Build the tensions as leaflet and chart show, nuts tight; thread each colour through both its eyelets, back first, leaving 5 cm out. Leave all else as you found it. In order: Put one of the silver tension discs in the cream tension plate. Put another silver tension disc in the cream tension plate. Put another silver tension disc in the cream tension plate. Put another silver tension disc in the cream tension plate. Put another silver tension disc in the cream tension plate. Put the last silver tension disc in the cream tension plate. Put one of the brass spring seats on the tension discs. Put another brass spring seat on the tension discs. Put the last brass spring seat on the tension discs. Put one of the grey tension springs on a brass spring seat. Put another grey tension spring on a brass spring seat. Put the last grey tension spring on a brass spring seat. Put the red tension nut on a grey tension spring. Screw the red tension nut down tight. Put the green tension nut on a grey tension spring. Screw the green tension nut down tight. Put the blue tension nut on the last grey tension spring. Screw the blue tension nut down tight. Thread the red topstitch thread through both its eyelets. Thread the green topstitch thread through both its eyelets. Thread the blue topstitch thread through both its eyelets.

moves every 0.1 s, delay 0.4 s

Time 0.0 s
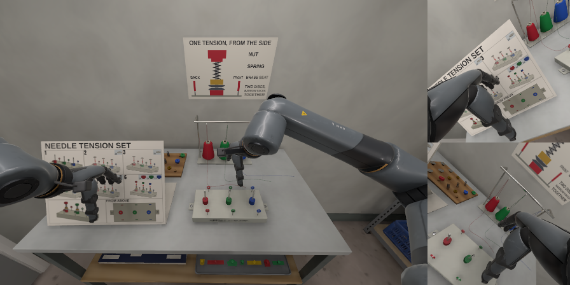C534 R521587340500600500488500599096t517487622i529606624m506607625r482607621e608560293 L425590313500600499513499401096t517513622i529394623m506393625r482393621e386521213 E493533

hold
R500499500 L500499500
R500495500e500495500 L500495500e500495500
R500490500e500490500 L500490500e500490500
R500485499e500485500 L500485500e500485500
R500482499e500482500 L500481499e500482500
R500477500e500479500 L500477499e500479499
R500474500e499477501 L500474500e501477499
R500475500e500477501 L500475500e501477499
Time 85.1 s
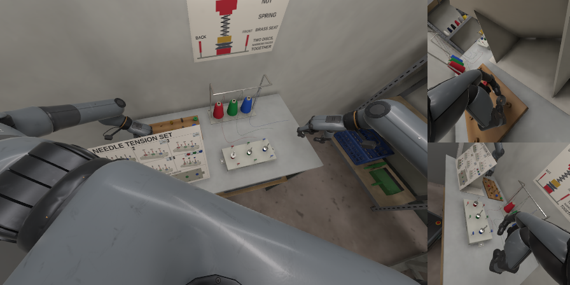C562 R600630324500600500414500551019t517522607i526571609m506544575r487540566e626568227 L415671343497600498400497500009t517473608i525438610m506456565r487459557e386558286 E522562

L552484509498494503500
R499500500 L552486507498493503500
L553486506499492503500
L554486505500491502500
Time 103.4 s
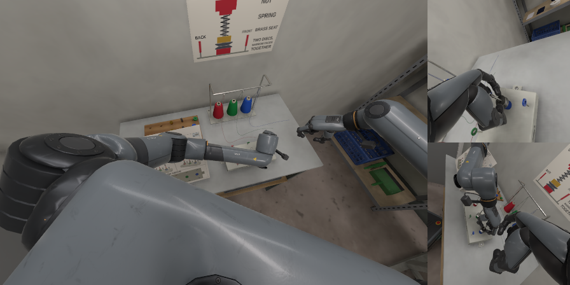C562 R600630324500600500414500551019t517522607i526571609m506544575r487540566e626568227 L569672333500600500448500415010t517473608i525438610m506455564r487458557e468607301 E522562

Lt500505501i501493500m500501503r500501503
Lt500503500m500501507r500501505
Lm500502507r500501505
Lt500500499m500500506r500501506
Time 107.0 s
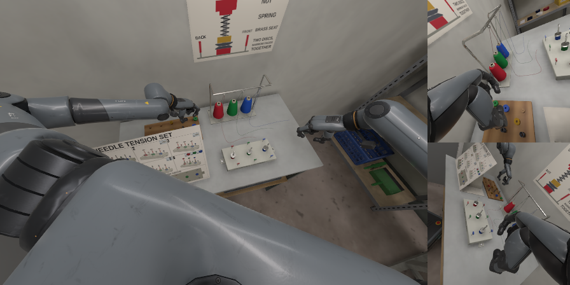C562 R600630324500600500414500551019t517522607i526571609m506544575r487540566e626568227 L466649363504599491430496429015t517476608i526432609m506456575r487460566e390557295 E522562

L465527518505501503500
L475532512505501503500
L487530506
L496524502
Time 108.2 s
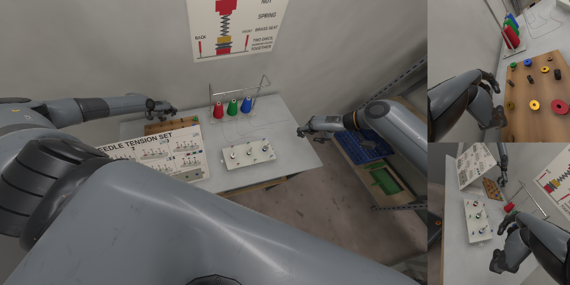C562 R600630324500600500414500551019t517522607i526571609m506544575r487540566e626568227 L436670379500600500428500431015t517476608i526432609m506456575r487460566e394567298 E522562

L501515500500500500500
L501511500
L500505500
hold
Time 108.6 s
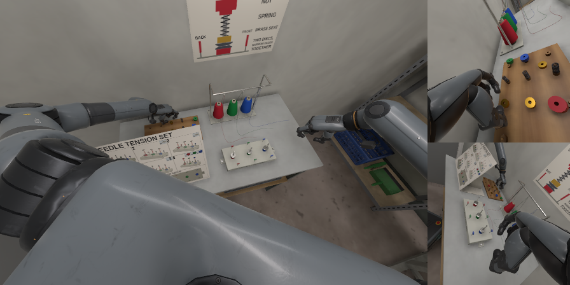C562 R600630324500600500414500551019t517522607i526571609m506544575r487540566e626568227 L437678378499600500428499430015t517476608i526432609m506456575r487460566e396573298 E522562

hold
Lt500497500i500502500
Lt500495500i500505500
L500500500
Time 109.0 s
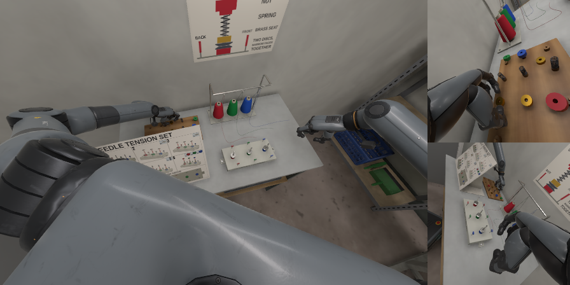C562 R600630324500600500414500551019t517522607i526571609m506544575r487540566e626568227 L437681378499600500428500430015t517476608i526432609m506456575r487460566e397575298 E522562

Li500505500
Li500505500
Lt500499500
Lt500498500i500505500
Lt500497500i500505500
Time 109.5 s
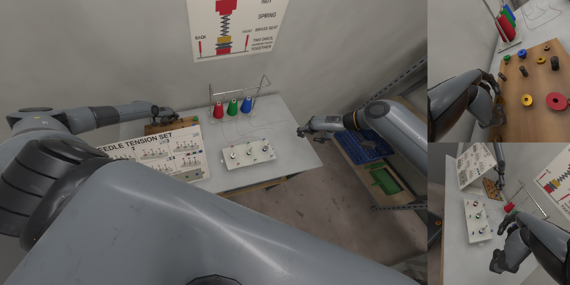C562 R600630324500600500414500551019t517522607i526571609m506544575r487540566e626568227 L437681378499600500428500430008t517471608i525436609m506456575r487460566e397575298 E522562

Lt500497500i500502500
Lt500500499i500501499
Lt501497498i500503498m500500498r500500498
Lt501495497i500506496m500500497r500500497
hold
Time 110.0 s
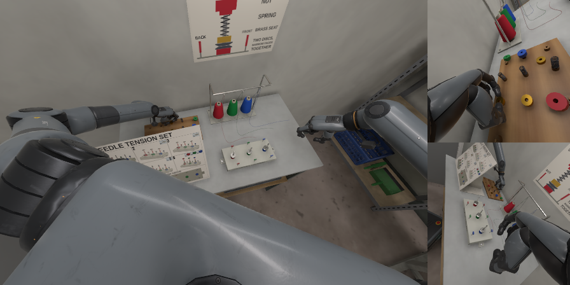C562 R600630324500600500414500551019t517522607i526571609m506544575r487540566e626568227 L437681378499600500428500430005t517470608i525441609m506456575r487460566e397575298 E522562

Lt501493498i499507497m500500497r500500497
Lm500500497r500500497
Lm500500497
Lm500500497r500500497
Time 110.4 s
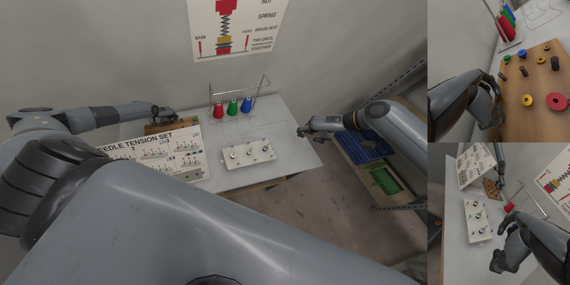C562 R600630324500600500414500551019t517522607i526571609m506544575r487540566e626568227 L437681378499600500428500430005t517470608i525441609m506456573r487460564e397575298 E522562

L500499500
L500493500m500500497r500499497
L501485500
L503478498498499499500m500500497r500499498e493481502
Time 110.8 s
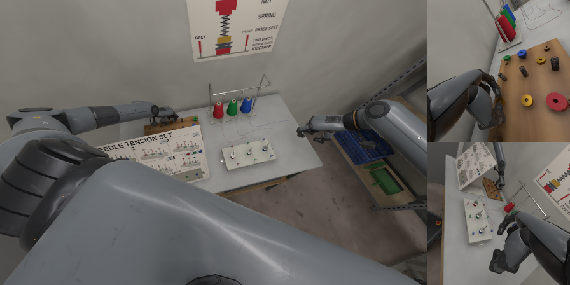C562 R600630324500600500414500551019t517522607i526571609m506544575r487540566e626568227 L437681378499600500428500430005t517470608i525442609m506456569r487460561e397575298 E522562

L508475494495498499500
L521473488492498499500
L535474482490498498500m500499499r500499499
L543477480490498499500
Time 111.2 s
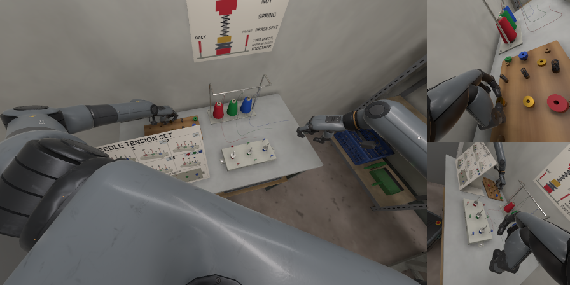C562 R600630324500600500414500551019t517522607i526571609m506544575r487540566e626568227 L437676378500600500428499430005t517470608i525442609m506456566r487459558e395570298 E522562

L546481479492499501500
L548483480493499501500
L549484481494498501500
L548484481496498502500
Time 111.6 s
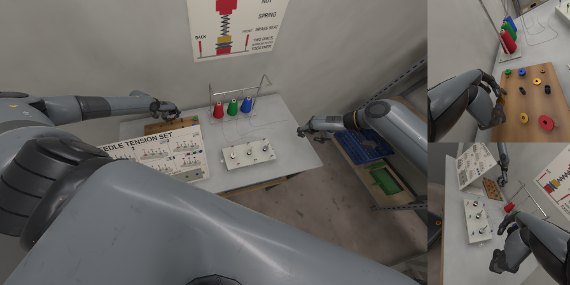C562 R600630324500600500414500551019t517522607i526571609m506544575r487540566e626568227 L448665372502599488431492428005t517470608i525442609m506455564r487458557e394563299 E522562

L547484480497499502500
L547483478499499501500
L547483476500498501500
L545484475501498502500
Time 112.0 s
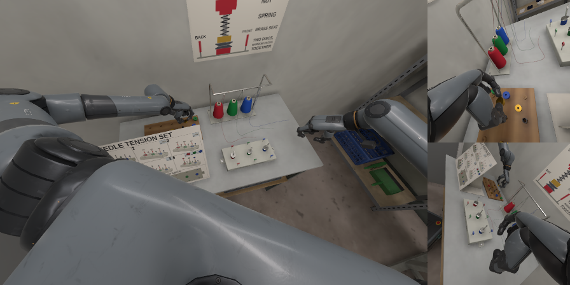C562 R600630324500600500414500551019t517522607i526571609m506544575r487540566e626568227 L469658363500598478433484428005t517470608i525442609m506455564r486458556e396566301 E522562

L545485472502497502500
L544486470503497501500
L543488468504497500500e520523505
L542491465505496500500e523526504
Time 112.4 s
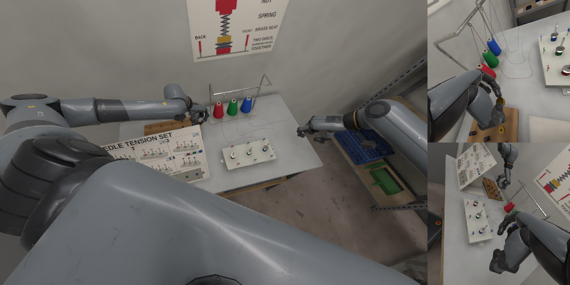C562 R600630324500600500414500551019t517522607i526571609m506544575r487540566e626568227 L489650353498597477435481427005t517470608i525442609m506455564r486458556e400573304 E522562

L539495464507496500500
L537504462508495500500
L534513463509494499500
L524523473509494498500
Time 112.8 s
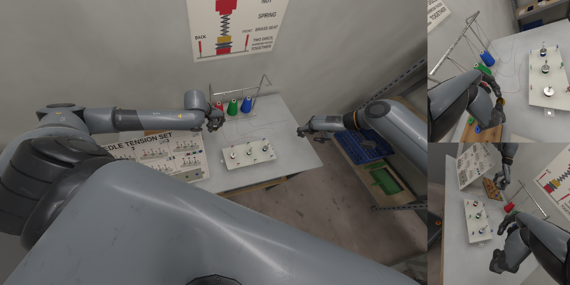C562 R600630324500600500414500551019t517522607i526571609m506544575r487540566e626568227 L508645340497598482439484423005t517470608i525442609m506455564r486458556e409584306 E522562

L513529484508495498500
L505526492505498499500e507511491
L501519497
L499510500
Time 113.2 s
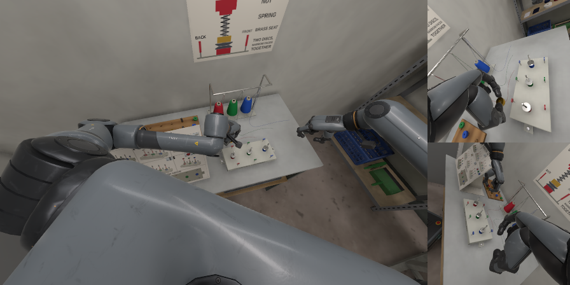C562 R600630324500600500414500551019t517522607i526571609m506544575r487540566e626568227 L524648325499600494445494416005t517470608i525442609m506455564r486458556e421599302 E522562

hold
hold
L500500500
hold
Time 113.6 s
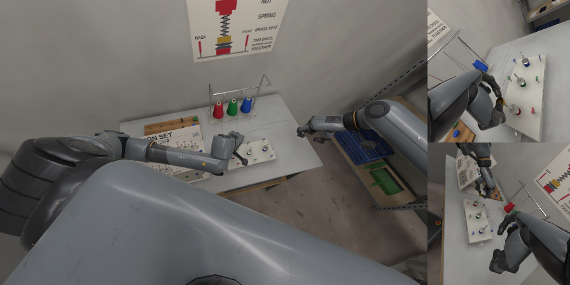C562 R600630324500600500414500551019t517522607i526571609m506544575r487540566e626568227 L526658322500600500448500415005t517470608i525442609m506455564r486458556e423602299 E522562

L500501500
L501502499
L501504499
L500505499
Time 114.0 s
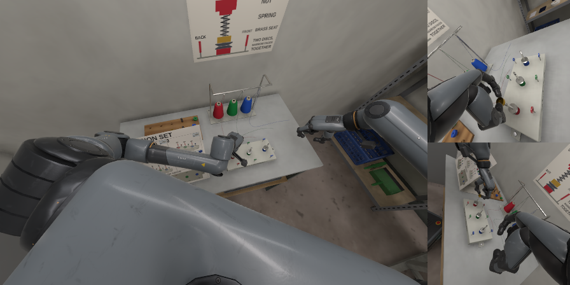C562 R600630324500600500414500551019t517522607i526571609m506544575r487540566e626568227 L526658322500600500448500415005t517470608i525442609m506455564r486458556e423602299 E522562

L500505499
L500504500
L500504500
L500503500
